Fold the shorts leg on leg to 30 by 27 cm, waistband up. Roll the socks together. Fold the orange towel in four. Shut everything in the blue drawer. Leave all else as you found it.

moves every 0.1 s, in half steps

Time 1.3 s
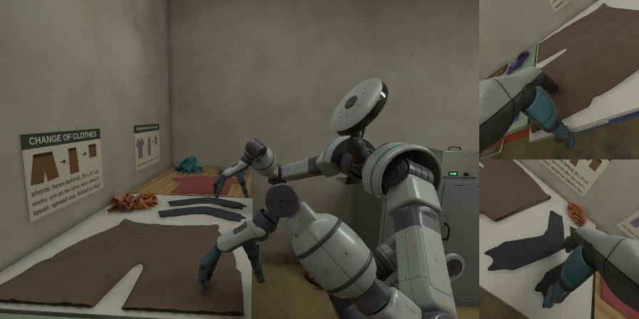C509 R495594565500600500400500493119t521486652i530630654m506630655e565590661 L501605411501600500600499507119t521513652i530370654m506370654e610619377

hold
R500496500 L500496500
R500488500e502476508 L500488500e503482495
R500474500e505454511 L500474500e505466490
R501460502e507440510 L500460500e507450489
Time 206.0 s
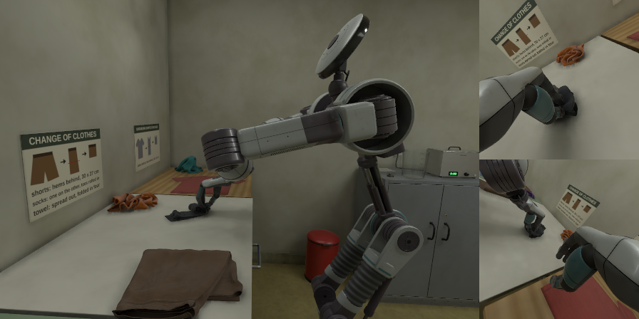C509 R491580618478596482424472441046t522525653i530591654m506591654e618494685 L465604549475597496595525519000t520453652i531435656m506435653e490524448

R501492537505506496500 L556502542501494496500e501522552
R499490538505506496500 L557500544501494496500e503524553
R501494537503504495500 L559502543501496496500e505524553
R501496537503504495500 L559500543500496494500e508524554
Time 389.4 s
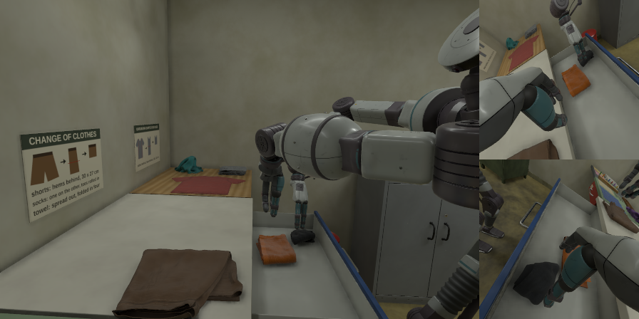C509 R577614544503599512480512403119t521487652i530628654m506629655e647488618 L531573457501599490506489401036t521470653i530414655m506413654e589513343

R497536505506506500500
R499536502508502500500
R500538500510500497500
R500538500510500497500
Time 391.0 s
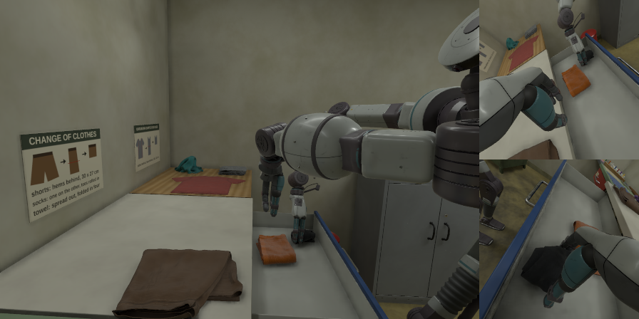C509 R578634551503599514477514404119t521487652i530630653m506630655e641495616 L531573458501599490506490401036t521470653i530414655m506413654e589512343

R501512504484500503500e530532516
R501510504484500503500e529532514
R501508504483500505500e522524510
R501508504485500505500e514514506
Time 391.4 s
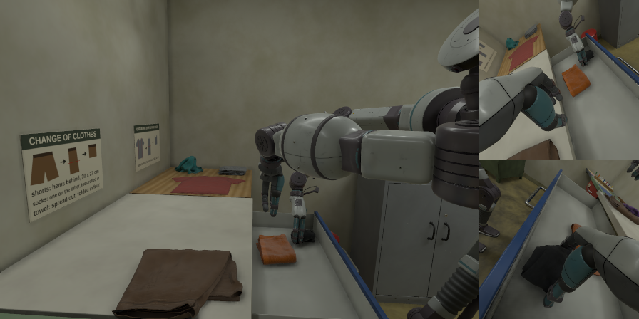C509 R578636552501600502477502403119t521487652i530630653m506630654e647501619 L530573458501599490506490401036t521470653i530414655m506413654e589513343

R501508502490500503500e502506501
hold
hold
hold
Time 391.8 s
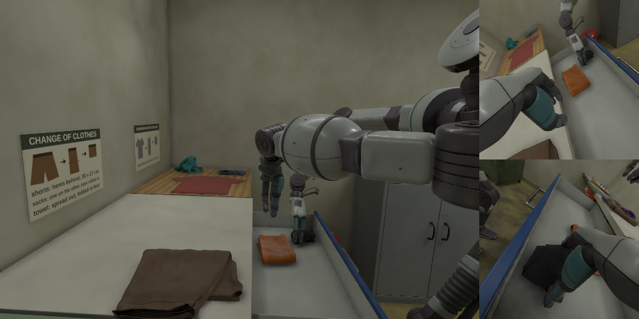C509 R578637551500600500477500403119t521487652i530630653m506630654e647502619 L530573457501599490506490401036t521470653i530414655m506413654e589513343

hold
R502500501t500501500i500495501m500499500
R504500501t500504501i500492501m500495500
R505500503t500507501i500490501m500492500
R505502503t500510501i500490500m500490500
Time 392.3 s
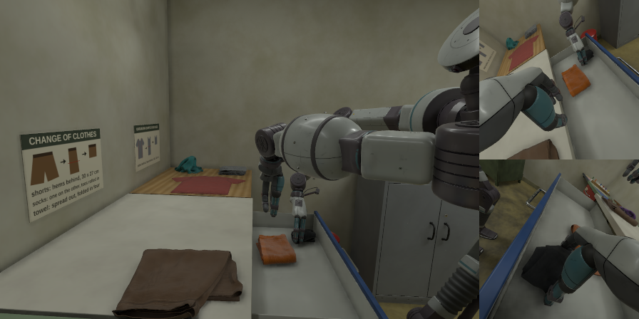C509 R579637552500600500477500403113t522490653i530622655m506626654e648502619 L530573457501599490506490401036t521470653i530414655m506413654e589513343

R505502503t500511500i500490500m500489500
R506502500t500511500i500490500m500489500
R504500501t500510500i500490500m500489500
Rt500511500i500489500m500489500
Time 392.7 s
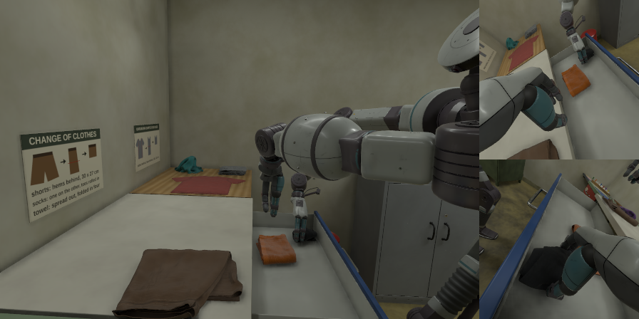C509 R580637552500600500477500403089t522502653i530611655m506614654e648502619 L530573457501599490506490401036t521470653i530414655m506413654e589513343

Rt500511500i500489500m500489500
Rt500511500i500495500m500489500
Rt500504500i500495500m500495500
Rt500503500m500495500
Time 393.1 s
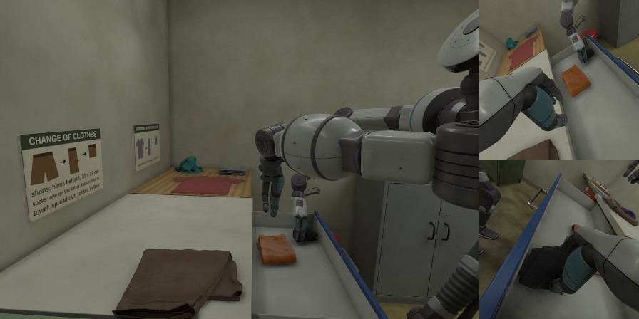C509 R580637552500600500477500403064t522515653i530600655m506600655e649502619 L530573457501599490506490401036t521470653i530414655m506413654e589513343

Rt500503500
Rt500505500i500496500
Rt501520498i500487499m500493499
Rt502531494i500479496m500489497
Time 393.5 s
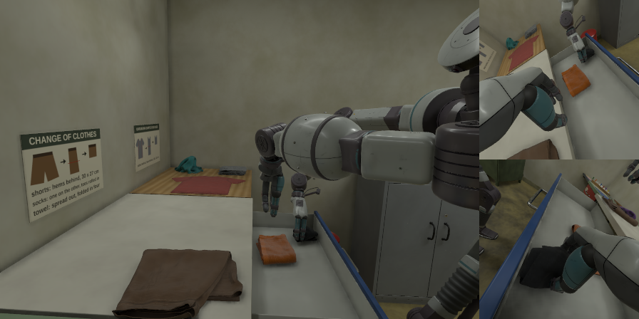C509 R580637552500600500477500403052t522522653i530593655m506596654e649502619 L531573457501599490506490401036t521470653i530414655m506413654e589513343

Rt501522496i500484497m500490498
Rt500508499i500492499m500493500
Rt499497502i500498501m500496501
Rt499495502i500499501
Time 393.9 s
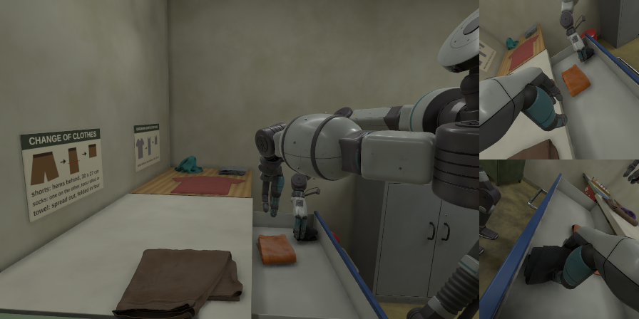C509 R580637552500600500477500403024t523539651i530581653m506586653e649502619 L531573457501599490506490401036t521470653i530414655m506413654e589513343

Rm500497500
hold
Rt500499500
Rt500498501m500499501
Ri500500501m500500501
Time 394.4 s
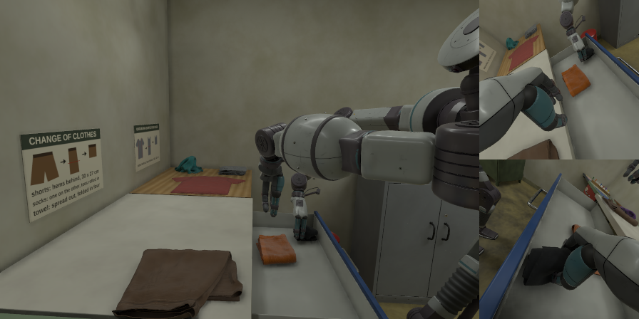C509 R580637552500600500477500403029t522533653i530581654m506583654e649502619 L531573457501599490506490401036t521470653i530414655m506413654e589513343

Rt499492501i500508501m500507501
Rt500480501i500522502m500521501
Rt500472500i500530500m500528500
Rt500474499i500524499m500524499
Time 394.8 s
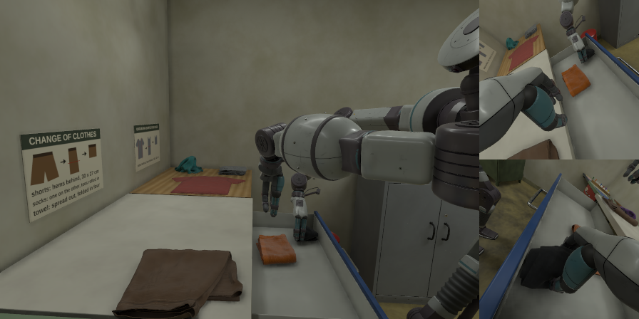C509 R580637552500600500477500403075t521511654i530606656m506606655e649502619 L531573457501599490506490401036t521470653i530414655m506413654e589513343

Rt500485499m500513499
Rt500495500
hold
Rt500501500
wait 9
R500498500
